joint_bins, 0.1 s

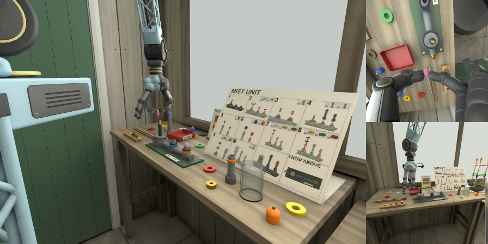R joints 24 35 19 117 -22 31 -118, 628 -83 150, 0 1 -100, -63 78 0, 7, tips 0 -18 157, 30 94 176, 0 13 159, -30 95 177. Torso joints 544. Camera -216 -460 312, 93 28 -23, 28 -96 -1

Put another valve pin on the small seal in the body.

137 124 128 135 127 126 121 0 128 128 128 128 128 128 128 128 128 128 128 128 128
